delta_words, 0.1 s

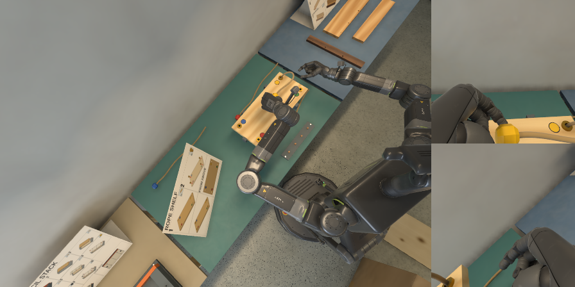R 328 1137 769, -94 30 -15, -14 7 99, 17, tips 15 24 124, 15 70 126, 6 43 74, -10 40 66, -21 39 59. L 151 1011 564, 31 77 56, 87 0 -49, 13, tips 16 -27 124, 15 -65 125, 7 -45 62, -10 -43 56, -22 -42 51. Base. Camera 2162, -12 94 32, 99 13 0

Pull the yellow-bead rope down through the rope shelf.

R left 1 down 26 tipaway 1 ccw 2 tipleft 5t500499500i500500500m500501500r500500500l500500500 L right 0 tipaway 0 close 13t502474491i505523491m500500500r500500500l500500500 B500500500
